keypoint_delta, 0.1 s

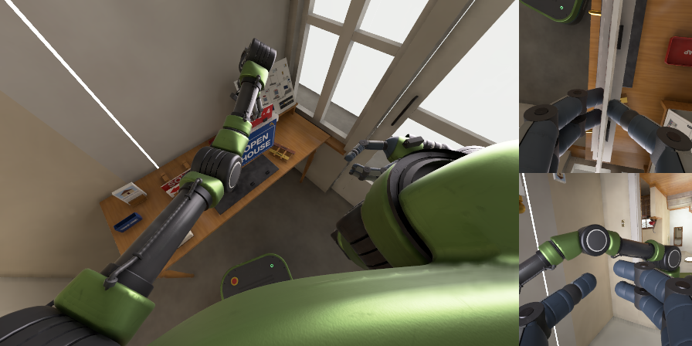R 230 344 242, -97 16 -16, 16 -1 -99, 16, tips 0 -17 145, 12 16 146, -12 16 146. L -29 479 574, 7 99 -10, -65 12 75, 0, tips 0 9 145, 12 -7 146, -12 -8 146. Base. Camera 1619, 0 85 53, 100 0 0

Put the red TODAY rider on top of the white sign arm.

R500500500500500496499500505t500500500i500499500m500500500 L500502500497501504503500497t500503500i500497500m500497500
